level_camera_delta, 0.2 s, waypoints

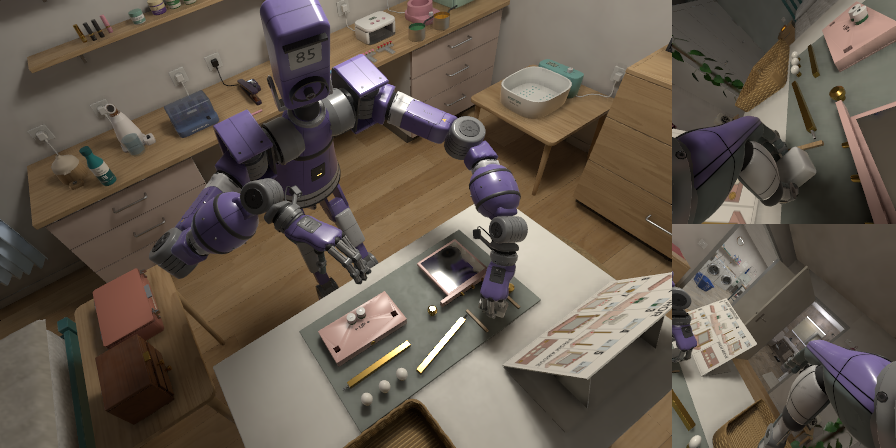R -90 679 457, 27 87 -41, 80 -44 -40, 96, tips 15 -12 123, 21 106 124, 4 106 125, -13 107 122. L 278 1027 538, 17 98 -10, 52 -1 86, 33, tips 15 -22 124, 24 -69 125, 6 -70 125, -10 -42 57. Base. Camera 1087, -12 75 65, 99 15 0

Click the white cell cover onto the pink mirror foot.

R500500500t500500500i500500500m500500500r500500500 L454483495502487501485t502478494i499511497m499510497r500499499 B500500500
